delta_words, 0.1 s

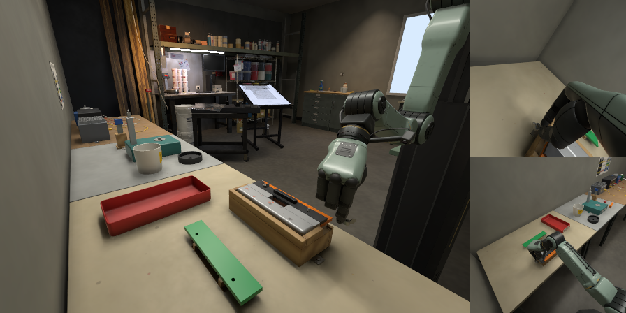R 227 280 398, -6 99 -8, -64 -10 -76, 0, tips 18 41 148, 23 57 149, 8 54 76, -14 52 67. Base. Camera 395, 0 34 94, 100 0 0

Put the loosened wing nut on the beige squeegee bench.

R right 18 down 21 near 24 cw 5 open 1t505514496i502487494m500500500r500500500 B500500500
